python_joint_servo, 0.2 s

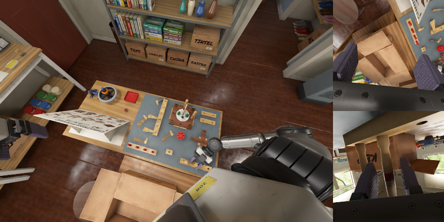R joints -29 54 -42 121 88 -37 84, 75 -147 86, -14 85 -50, -99 -16 0, 38. L joints 104 57 -91 111 101 -98 55, 475 287 502, 0 0 -100, 0 -100 0, 94. Torso joints 669. Base. Head -35 68. Camera 207 -33 833, 31 -22 -93, -57 -82 0
right.servo_j([-0.504, 0.939, -0.737, 2.104, 1.535, -0.642, 1.474])
right.gripper.move(0.038)
left.servo_j([1.822, 0.993, -1.581, 1.932, 1.771, -1.708, 0.953])
left.gripper.move(0.094)
torso.move(0.669)
base.move(0.000, 0.000, 0.000)
head.move(-0.611, 1.185)

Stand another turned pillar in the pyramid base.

right.servo_j([-0.506, 0.938, -0.734, 2.100, 1.550, -0.640, 1.453])
right.gripper.move(0.000)
